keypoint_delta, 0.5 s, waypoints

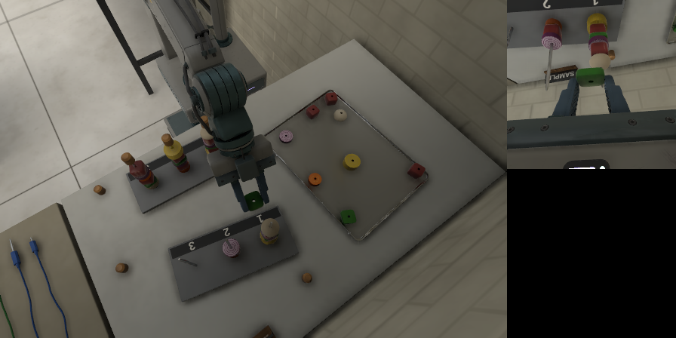R -5 520 159, 23 80 -55, 92 1 39, 33. Base. Camera 712, -1 92 40, 100 1 0

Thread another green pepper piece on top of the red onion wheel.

R448483427501499500493499495 B500500500
